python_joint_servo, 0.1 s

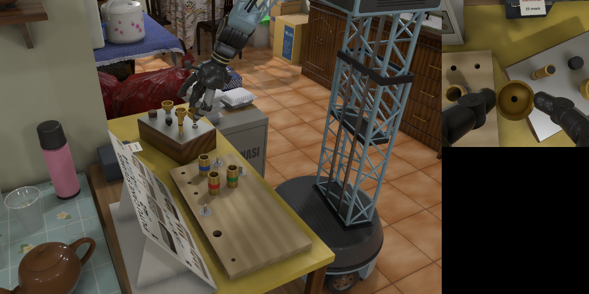R joints -57 71 -42 123 143 32 -11, 646 141 1015, 45 -5 -89, 5 -100 8, 40, tips 0 -33 176, 30 95 176, 0 30 178, -30 95 176. Torso joints 849. Camera 828 1239 1595, -20 -81 -55, -97 24 -1
arm.servo_j([-1.002, 1.247, -0.741, 2.142, 2.502, 0.566, -0.193])
arm.gripper.move(0.040)
arm.move_thumb(0.000, -0.033, 0.176)
arm.move_index(0.030, 0.095, 0.176)
arm.move_middle(0.000, 0.030, 0.178)
arm.move_ring(-0.030, 0.095, 0.176)
torso.move(0.849)

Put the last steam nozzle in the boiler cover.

arm.servo_j([-0.954, 1.272, -0.754, 2.177, 2.524, 0.600, -0.185])
arm.gripper.move(0.025)
arm.move_thumb(0.000, -0.025, 0.173)
arm.move_middle(0.000, 0.017, 0.175)
